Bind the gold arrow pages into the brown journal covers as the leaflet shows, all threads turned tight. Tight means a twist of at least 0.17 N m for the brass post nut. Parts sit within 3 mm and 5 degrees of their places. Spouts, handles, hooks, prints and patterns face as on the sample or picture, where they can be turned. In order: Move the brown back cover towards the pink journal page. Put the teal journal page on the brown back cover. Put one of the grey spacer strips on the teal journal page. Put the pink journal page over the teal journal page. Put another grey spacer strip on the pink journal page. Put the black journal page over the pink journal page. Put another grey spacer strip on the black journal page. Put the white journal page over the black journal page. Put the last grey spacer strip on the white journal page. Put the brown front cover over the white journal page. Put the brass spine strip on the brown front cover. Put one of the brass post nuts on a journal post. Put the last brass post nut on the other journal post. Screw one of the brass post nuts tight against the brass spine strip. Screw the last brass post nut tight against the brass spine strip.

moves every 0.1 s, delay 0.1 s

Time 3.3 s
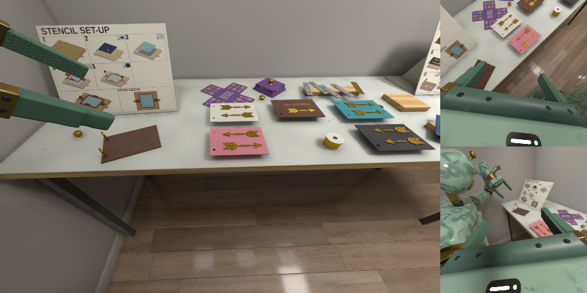C548 R562509264410509543542486590110e632573233 L460528300546573550559517421110e380535276 E501547

hold
E490500
E465500
E432500
E403500
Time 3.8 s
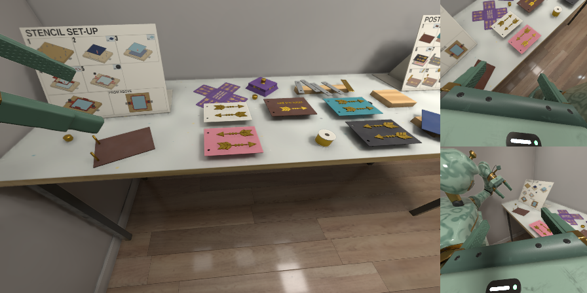C548 R557509271406509532531486594110e630573248 L452528294540573555568517428110e375535261 E495547

E389500
E395500
E421500
hold
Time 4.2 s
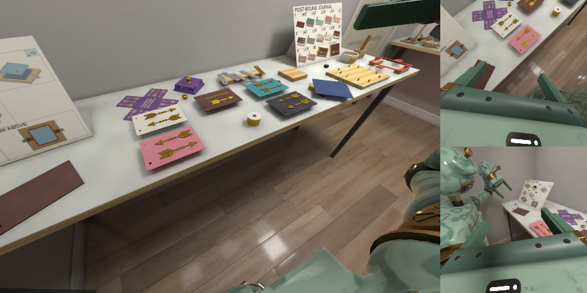C548 R535509291401509489488486598110e611573301 L429528267512573567592517464110e374535204 E470547

hold
hold
hold
hold
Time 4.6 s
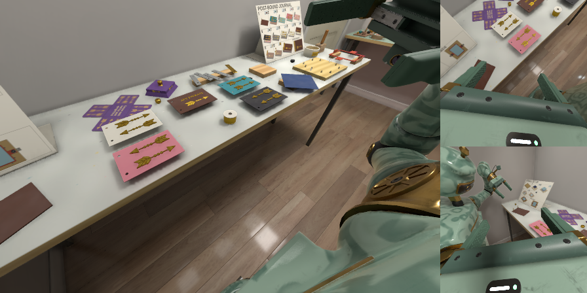C548 R530509293402509482481486597110e605573308 L427528262508573567594517470110e376535195 E466547

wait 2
R500498499 L500498499
R501494498e500495500 L501493499e501491494
R502487498e500489498 L501487498e503483489
R502481498e500483496 L502481497e505477486
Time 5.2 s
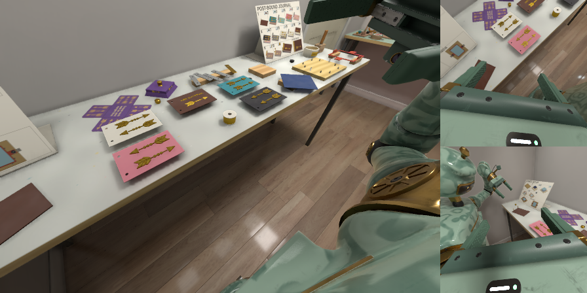C548 R530508293402509483481486597110e605572309 L426528263508573567594517470110e376533194 E466547

R501477498501500500500e502477496 L501476498501500500500e505474487
R501472499e505472497 L500472500e505472491
R500473499e505472497 L500473500e505473493
R500477499e503477495 L501476499e505475493
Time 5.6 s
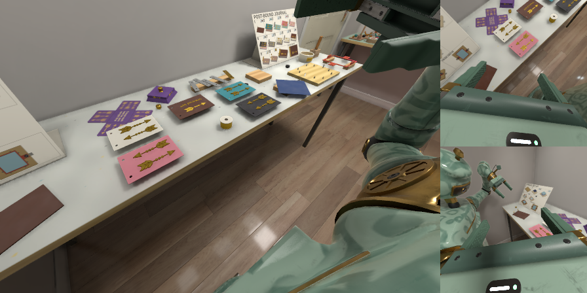C548 R527507297402509482481485597110e604571312 L424526267508573568594518470110e375532194 E466547

R500477499e503478495 L500477499e505476492
R500477500e503478495 L500478500e505476492
R500479500e503479494 L500479500e504477493
R500478500e503479495 L500478500e504477494
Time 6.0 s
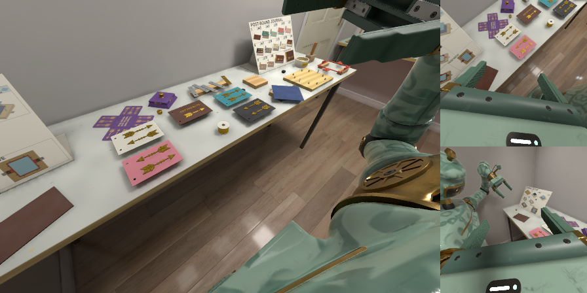C548 R525507301402509483481485597110e602571313 L421527270508573568594518470110e375531195 E466547

R500477500e503477495 L500477500e504476495
R500478500e503478495 L500478500e504476494
R500478500e503478495 L499479500e504477494
R500478501e503477495 L499478500e504477495
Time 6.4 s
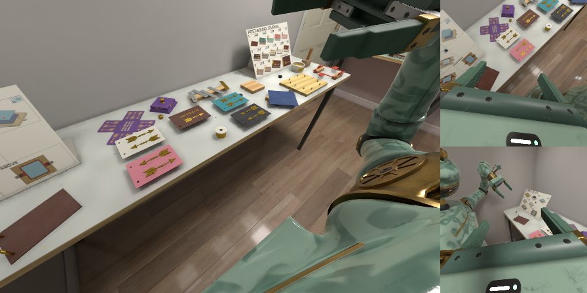C548 R522508304402509483481485597110e601571315 L419527274508573568594518470110e374531196 E466547

R499480501e503479495 L499480500e504477495
R499485501499500500500e501485494 L500485500e503480494
R500491501e500491495 L500491501499500500500e502487496
hold
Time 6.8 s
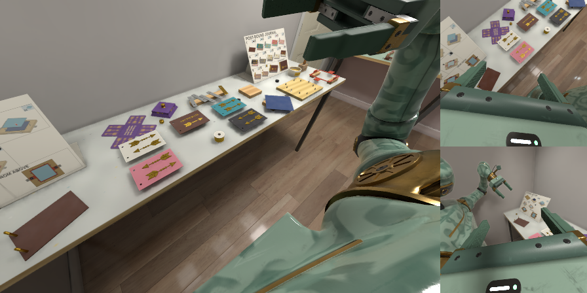C548 R520510308402509482481486597110e600573315 L417529277508573568594517470110e374532196 E466547

L499500501
hold
L500498499
R500499499
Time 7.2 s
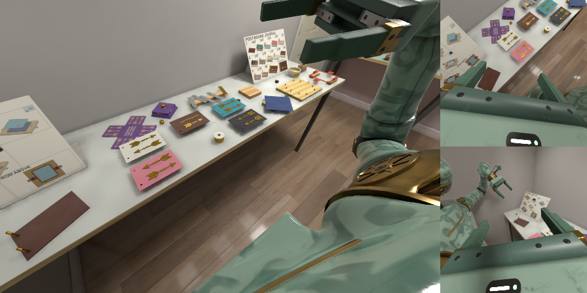C548 R520510308402509483481486597110e600573315 L417530277508574567594517470110e374532196 E466547

B501498501
B503492506
B507483515
B512472524
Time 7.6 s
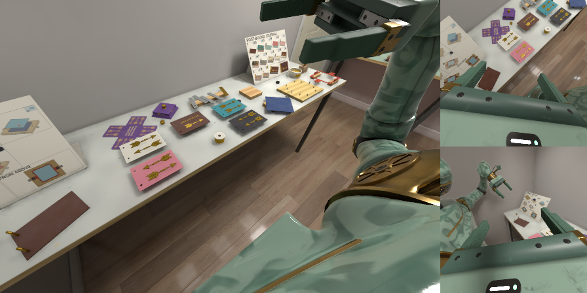C548 R520510308402509483481486597110e600573316 L417529277508573567594517470110e374532197 E466547

B516462532
B520454538
B523448544
B526443548
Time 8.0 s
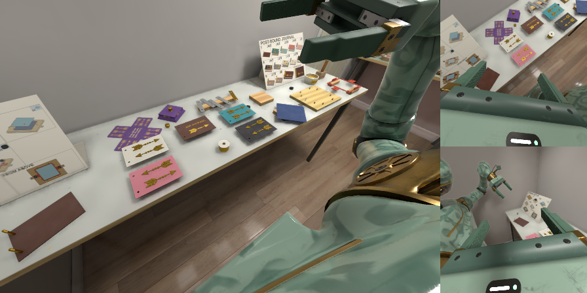C548 R520510308402509483481486597110e600573315 L417529277508574567594517470110e374532196 E466547

B527440551
B528439551
B527440550
B526443548
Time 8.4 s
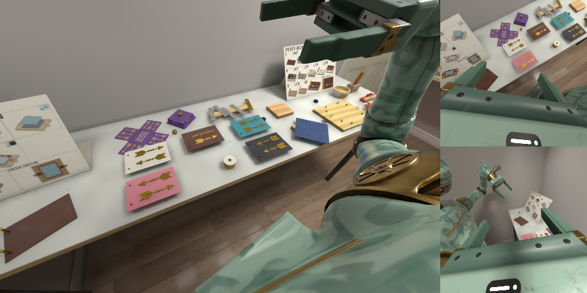C548 R520510308402509483481486597110e600573315 L417529277508574567594517470110e374532196 E466547

B524448545
B521454539
B517461533
B513470525
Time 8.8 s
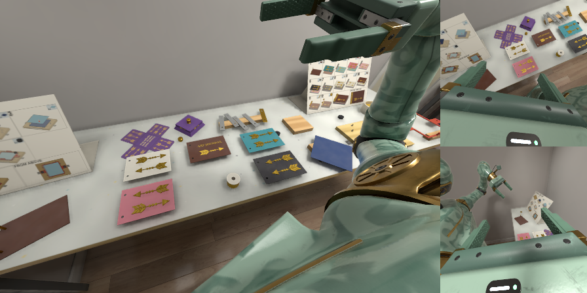C548 R520510308402509482481487597110e600573315 L417529277508574567594517470110e374531195 E466547

B508480517
B503490508
hold
hold
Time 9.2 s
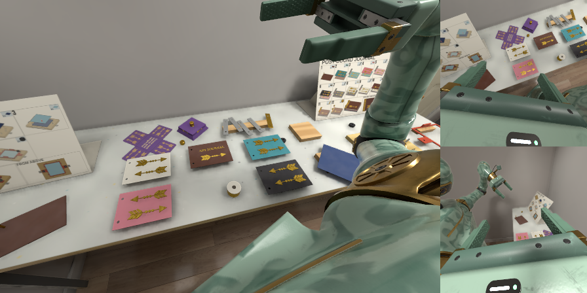C548 R520510308402509482481486597110e600573315 L417529277508574567594517470110e374531196 E466547

hold
hold
hold
hold
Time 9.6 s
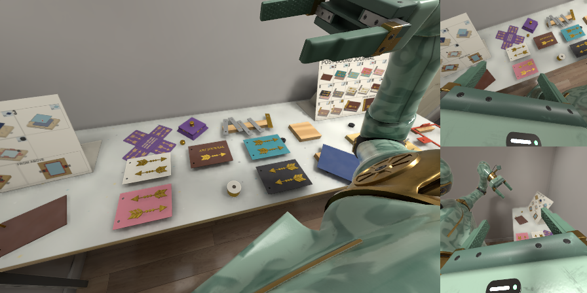C548 R520510308402509483481486597110e600573315 L417529277508574567594517470110e374531196 E466547

hold
hold
hold
L494507499
L486516499500499499497
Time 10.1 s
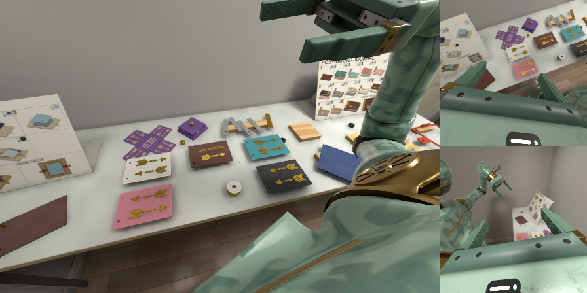C548 R520510308402509483481486597110e600573315 L416530277508574567594517470110e374532195 E466547

L478527499499499498500
L472534498499499498490
L468539498499499498500
L466540498499498498490
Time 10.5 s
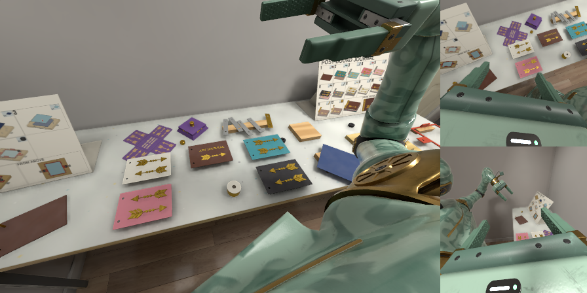C548 R520510308402509483481486597110e600573315 L406542277509574567595514471098e375540183 E466547

L466541498
L467541498499498499489
L467541498499498498500
L466540498499499498489
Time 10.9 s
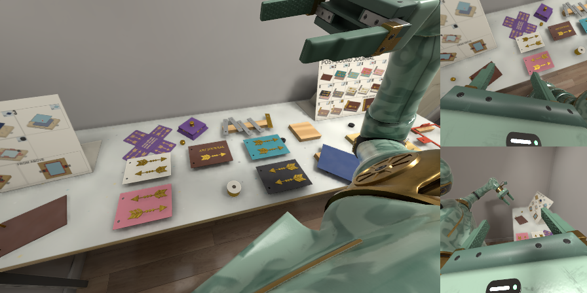C548 R520510308402509483481486597110e600573315 L392560276510575566596511473077e377544172 E466547

L466540498499499498500
L467541498499498498489
L467541498499498498500
L467540498499498498489
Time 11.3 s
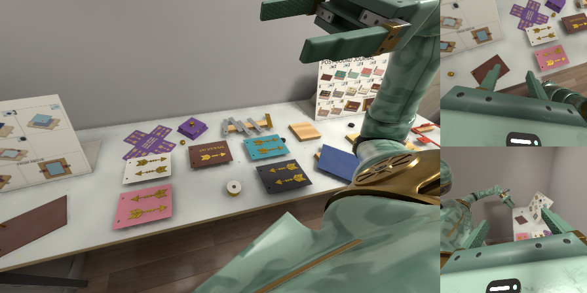C548 R520510308402509483481486597110e600573315 L377578276511575565597507475055e379547169 E466547

L467540499499498498500
L467541499499498498493
L467541498499499498500
L467540498499499498500
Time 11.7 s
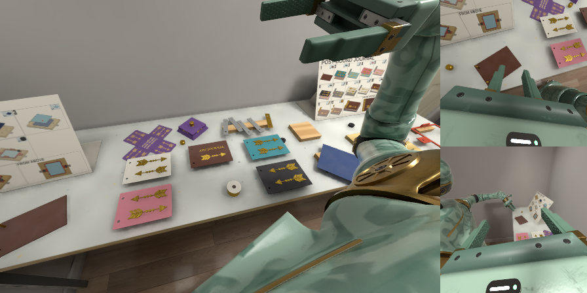C548 R520510308402509483481486597110e600573315 L363595275513576564597503477037e378552172 E466547

L469537499499498499500
L473533499499498499500
L480526499499499499500
L486517500499499499497
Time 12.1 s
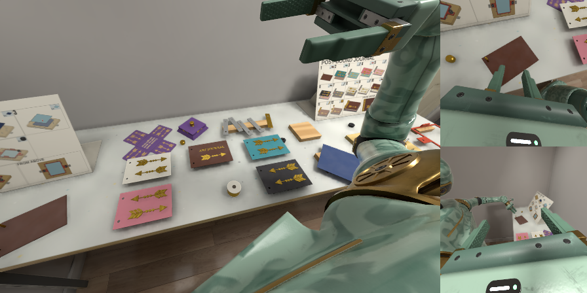C548 R520510308402509483481486597110e600573315 L350611275513576563598501479037e378559178 E466547

L493508500
hold
hold
hold
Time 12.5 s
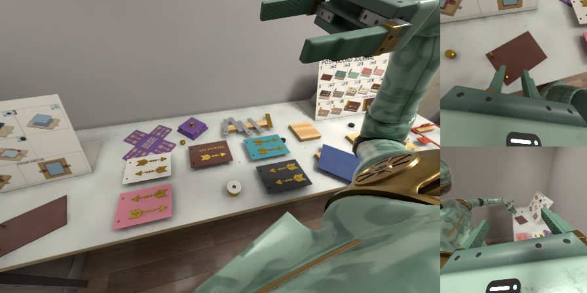C548 R520510308402509483481486597110e600573315 L348614275513577563598500479034e378560180 E466547

hold
L500499500
hold
L500498500
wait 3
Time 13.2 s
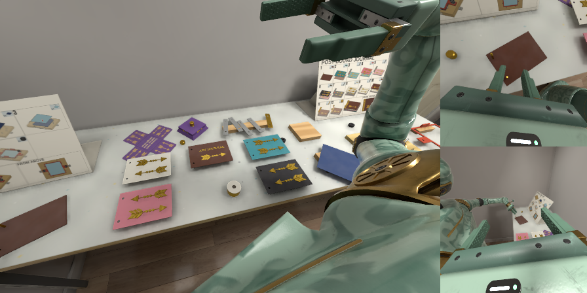C548 R520510308402509483481486597110e600573315 L348614275513577563598500479034e378560180 E466547

L498507500
L495515500
L494520500
L495521500
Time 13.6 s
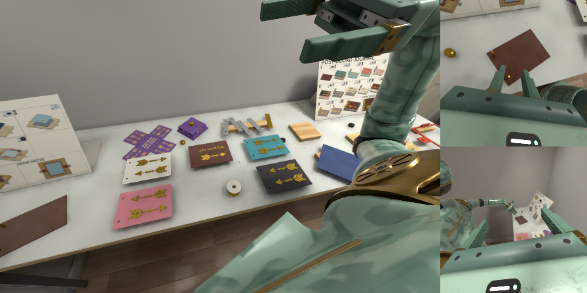C548 R520510308402509483481486597110e600573315 L346619275513577563598500479034e378563182 E466547

L497521500
L500519500
L500516500
L500513500
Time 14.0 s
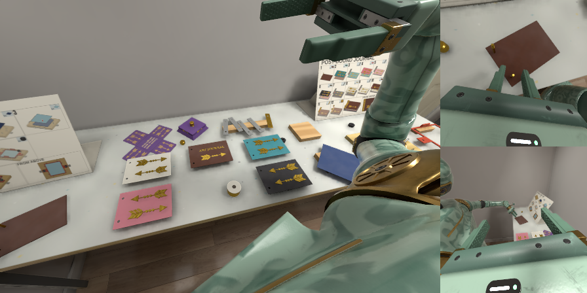C548 R520510308402509483481486597110e600573315 L345627275513577563598500479034e379567185 E466547

L500508499
hold
hold
L501499500500500500466
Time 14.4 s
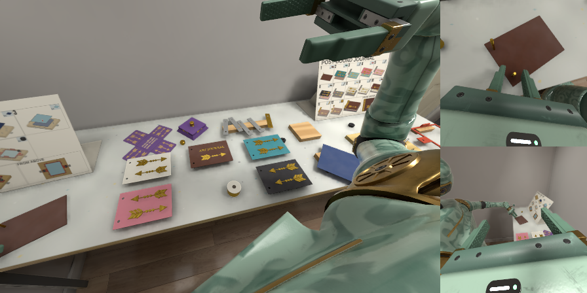C548 R520510308402509483481486597110e600573315 L345630275513577563598500479034e380568185 E466547

hold
hold
hold
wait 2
L500491500
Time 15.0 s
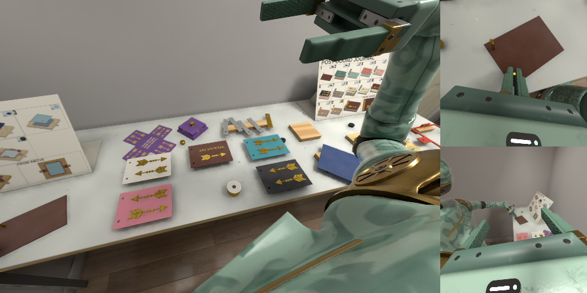C548 R520510308402509483481486597110e600573315 L345630275513577563598500479005e380568185 E466547

L501481500
L505472501501499500500
L513470501501497500500
L526474503500493500500
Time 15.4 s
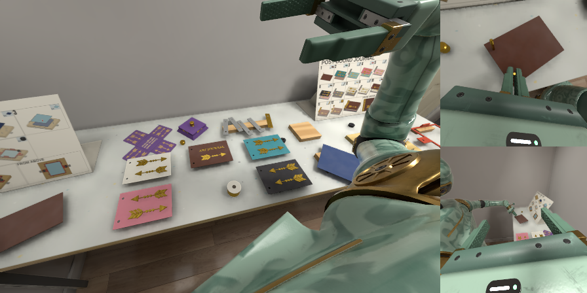C548 R520510308402509483481486597110e600573315 L347621275512577563598500481005e379563180 E466547

L538481504500490500500
L545490505501488500500
L547498505501488499500
L545507506500489499500
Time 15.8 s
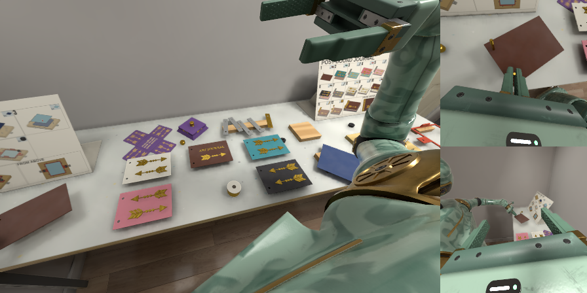C548 R520510308402509482481486597110e600573315 L363615277501577564600501496005e379558173 E466547

L539512505500490499500
L527518503501493499500e501507503
L513520502e501508504
L504519501
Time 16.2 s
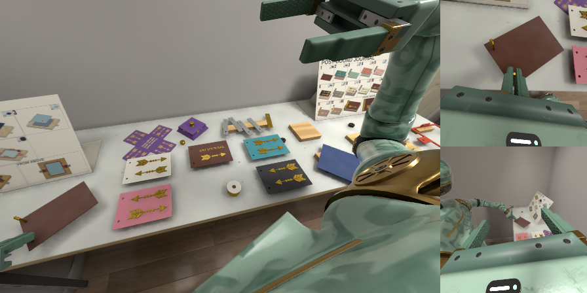C548 R520510308402509483481486597110e600573315 L377621279495576564600500508005e380561173 E466547

L501516500
L500509499
hold
hold
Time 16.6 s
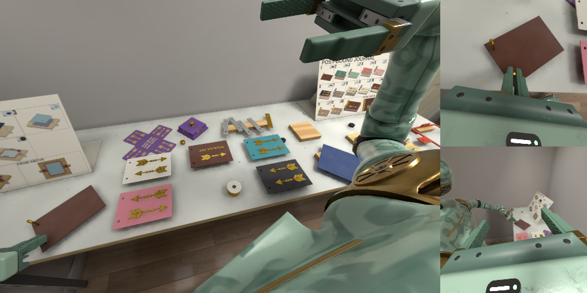C548 R520510308402509483481486597110e600572315 L378627279495576564600500508005e381563174 E466547

hold
L500500500
L500502500
L500504500
L500505500
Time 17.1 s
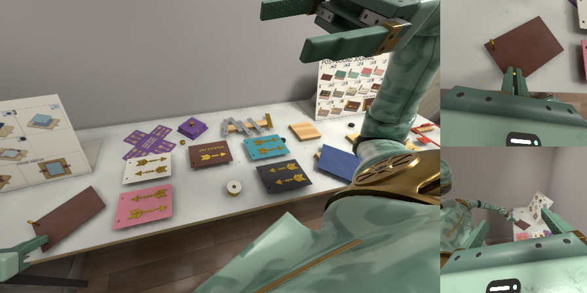C548 R520510308402509483481486597110e600572315 L377628279495576564600500508005e381564174 E466547

L500505500500499500500
L500505500
L500504500
L500504500
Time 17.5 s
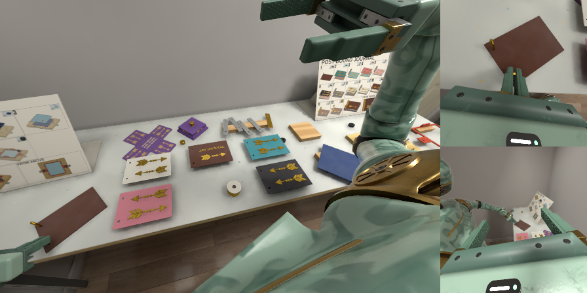C548 R520510308402509483481486597110e600573315 L377629279494576564600500509005e381565175 E466547

L500499500
hold
L500499500
hold
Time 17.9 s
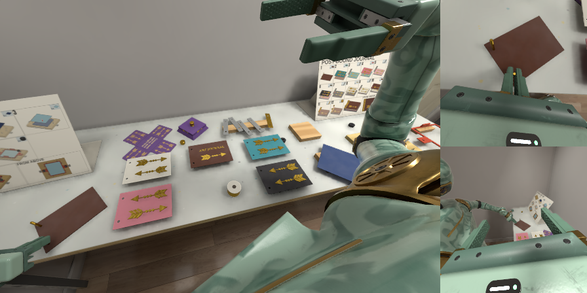C548 R520510308402509483481486597110e600573315 L377629279494577564600500509005e381565175 E466547

hold
hold
L500500500500500500525
hold
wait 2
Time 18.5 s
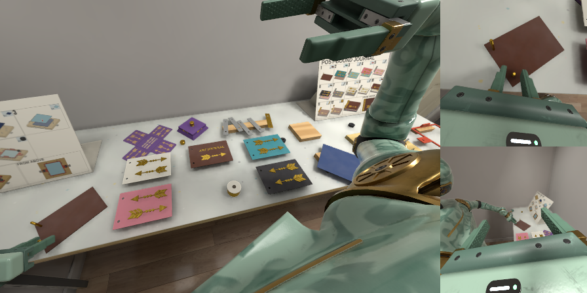C548 R520510308402509483481486597110e600572315 L377630279494577564600500509030e381565175 E466547

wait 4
L500500499
hold
hold
hold
R501500501
R502500507498501500500
R504500518495503499500
R507501530491504498500
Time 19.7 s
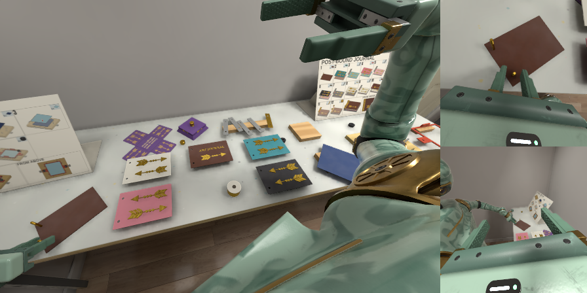C548 R521510310402509483482488598110e600573315 L377630279494577564600500509030e381565175 E466547

R510504543487506498500e502501497
R513509555483508497500e501503497
R517518564480509495500e503502496
R522528569477510494500e504502495
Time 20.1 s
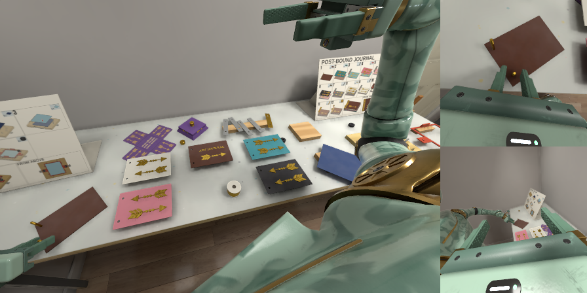C548 R526512330401510490491510599110e601574313 L377630279494577564600500509030e381565175 E466547

R527539571474511493500e505503494
R532551570471512492500e505502493
R537562565469512491500e506502492
R540570556468512491500e506502492
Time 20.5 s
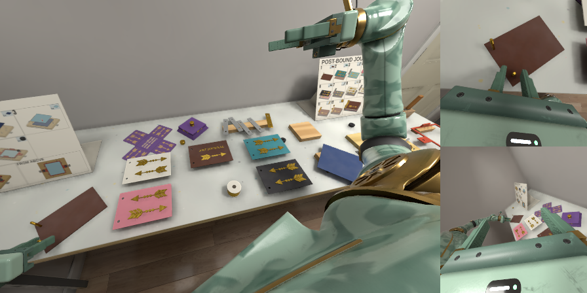C548 R539531360401517500508548587110e603575310 L377629279494577564600500509030e381565175 E466547

R543576545467511492500e506502492
R545577532468510492500e506501492
R545575520469510493500e505501493
R542569510471510493500e505501493
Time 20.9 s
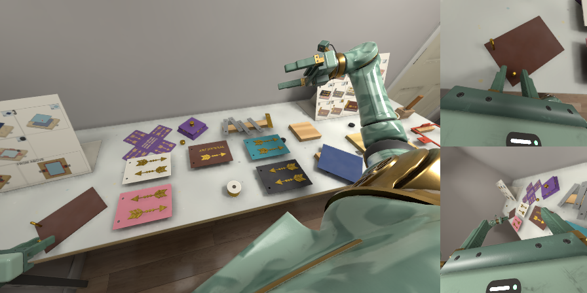C548 R557563377404528504525581554110e606575307 L377629279494577564600500509030e381565175 E466547

R538561502474508494500e505500494
R534551497478507495500e504500496
R528540494482506497500e503500496
R520529493487505498500e503500497
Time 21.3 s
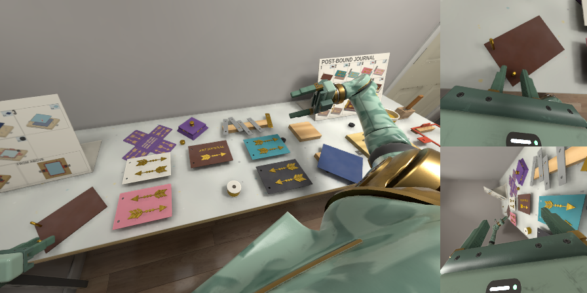C548 R573587377406535503535592518110e607575305 L377629279494577564600500509030e381565174 E466547

R513517495492503498500e501500498
R506507498
R501502500499500499500
hold
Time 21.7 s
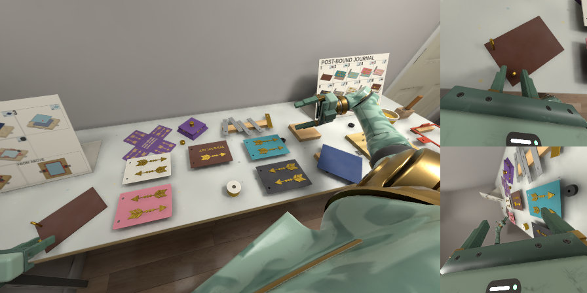C548 R577594376407536503537593507110e607576305 L377630279494577564600500509030e381565175 E466547

hold
R500499499
hold
R500502500500500500494 L500497500
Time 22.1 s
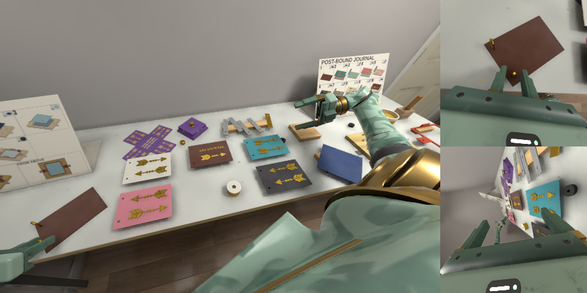C548 R577594376407537503537593507110e607576305 L377630279494577564600500509030e381565175 E466547

R500511500 L500488500
R499522499500500500491 L500478501
R499533499 L501470504500501500500
R500537500500500501495 L503466511498503500497
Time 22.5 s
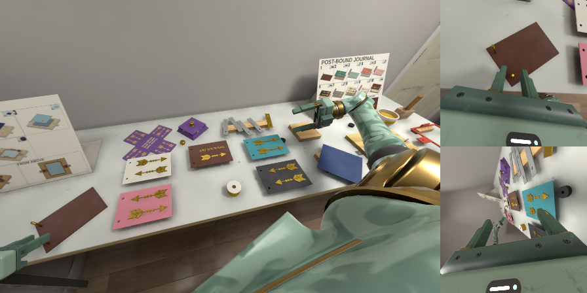C548 R577603376407537503537593507095e606577305 L377622280494577564600500509030e380562174 E466547

R500531500 L505465525495507500500
R499521500 L507467536493509500495
R499510500 L509468540492511500500
L509468539492511500500
